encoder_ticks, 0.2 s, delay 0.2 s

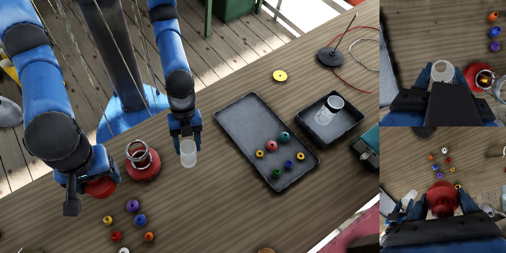R joints -13 54 57 0 -111 -168, 689 -77 295, 0 0 -100, 1 -100 0, 70. L joints -6 10 93 0 -78 0, 588 157 110, 42 -5 -91, -12 -99 0, 53. Torso joints 804. Base. Camera 931 72 878, -47 13 -87, 30 95 -2
1902,2657,2696,2047,790,142,70,1974,2161,3107,2051,1159,2046,53,804,0,0,2048

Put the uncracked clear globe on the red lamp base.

1902,2656,2698,2047,788,142,62,1974,2165,3150,2051,1112,2046,44,804,0,0,2048
